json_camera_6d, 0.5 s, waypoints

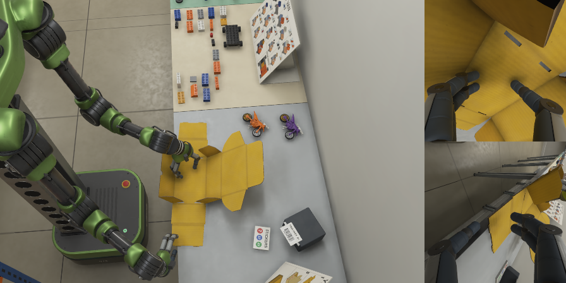R -148 397 1617, 27 -35 90, -4 -93 -36, 53, tips 0 -35 146, 12 34 147, -12 34 147. L -105 120 1766, 12 66 74, 87 -43 24, 53, tips 0 35 145, 12 -35 146, -12 -34 147. Base. Camera 2419, -3 -49 -87
{"right": {"position": [-0.148, 0.397, 1.617], "rotation": [-0.962, -0.063, 0.266, -0.037, -0.934, -0.356], "gripper": 0.053, "thumb": [0.000, -0.035, 0.146], "index": [0.012, 0.034, 0.147], "middle": [-0.012, 0.034, 0.147]}, "left": {"position": [-0.105, 0.120, 1.766], "rotation": [-0.477, -0.615, 0.628, 0.871, -0.426, 0.245], "gripper": 0.053, "thumb": [0.000, 0.035, 0.145], "index": [0.012, -0.035, 0.146], "middle": [-0.012, -0.034, 0.147]}, "base": [0.000, 0.000, 0.000]}

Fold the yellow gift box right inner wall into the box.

{"right": {"position": [-0.149, 0.360, 1.622], "rotation": [-0.953, -0.100, 0.285, -0.009, -0.934, -0.358], "gripper": 0.053, "thumb": [0.000, -0.036, 0.146], "index": [0.012, 0.035, 0.147], "middle": [-0.012, 0.035, 0.147]}, "left": {"position": [-0.107, 0.113, 1.764], "rotation": [-0.478, -0.689, 0.545, 0.872, -0.445, 0.202], "gripper": 0.059, "thumb": [0.000, 0.036, 0.145], "index": [0.012, -0.046, 0.148], "middle": [-0.012, -0.034, 0.147]}, "base": [0.000, 0.000, 0.000]}
